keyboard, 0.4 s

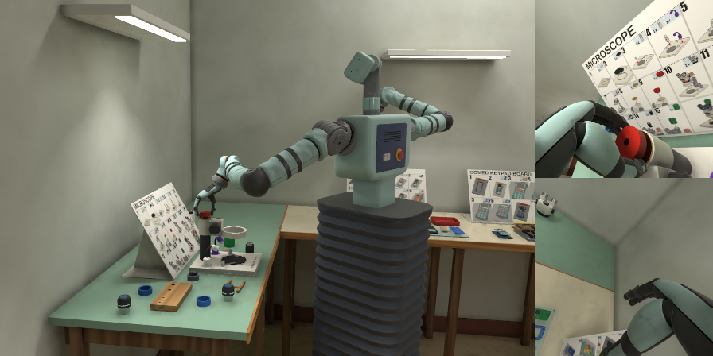R 488 150 2245, 0 100 1, -78 0 62, 81, tips 13 -10 103, 18 89 104, 3 90 105. L -224 430 1638, 1 100 1, 86 -1 51, 39, tips 12 -13 104, 20 -65 105, 5 -65 106. Base. Camera 631, 0 17 98, 100 -2 0

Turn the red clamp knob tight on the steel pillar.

L> r1 q2 x6 thumb 1 3 0 index 0 3 0 middle 0 5 0
